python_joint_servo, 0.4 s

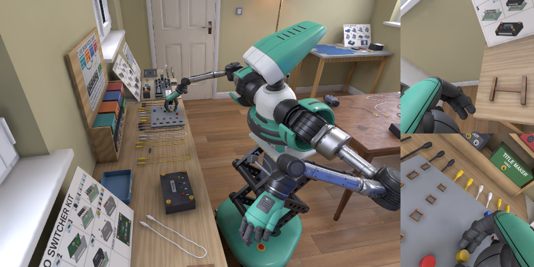R joints 111 112 -117 77 113 -39 -36, 331 -710 27, 0 0 -100, 98 -20 0, 21, tips 15 29 125, 24 65 126, 6 65 126, -10 40 66, -21 39 59. L joints 138 109 -112 131 63 -81 45, 419 432 205, 1 0 -100, -92 -39 -1, 25, tips 15 -27 125, 24 -67 126, 6 -67 126, -10 -41 66, -21 -39 60. Torso joints 188. Base. Camera 713 768 805, -31 -78 -54, -93 37 1
right.servo_j([1.940, 1.954, -2.041, 1.336, 1.965, -0.682, -0.633])
right.gripper.move(0.021)
right.move_thumb(0.015, 0.029, 0.125)
right.move_index(0.024, 0.065, 0.126)
right.move_middle(0.006, 0.065, 0.126)
right.move_ring(-0.010, 0.040, 0.066)
right.move_little(-0.021, 0.039, 0.059)
left.servo_j([2.412, 1.900, -1.957, 2.285, 1.099, -1.410, 0.793])
left.gripper.move(0.025)
left.move_thumb(0.015, -0.027, 0.125)
left.move_index(0.024, -0.067, 0.126)
left.move_middle(0.006, -0.067, 0.126)
left.move_ring(-0.010, -0.041, 0.066)
left.move_little(-0.021, -0.039, 0.060)
torso.move(0.188)
base.move(0.000, 0.000, 0.000)

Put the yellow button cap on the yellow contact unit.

right.servo_j([1.941, 1.952, -2.043, 1.334, 1.966, -0.682, -0.634])
right.gripper.move(0.000)
right.move_thumb(0.015, 0.033, 0.125)
right.move_index(0.024, 0.054, 0.126)
right.move_middle(0.007, 0.055, 0.126)
right.move_little(-0.021, 0.039, 0.060)
left.servo_j([2.412, 1.899, -1.957, 2.285, 1.099, -1.410, 0.794])
left.move_thumb(0.014, -0.027, 0.124)
left.move_ring(-0.010, -0.041, 0.065)
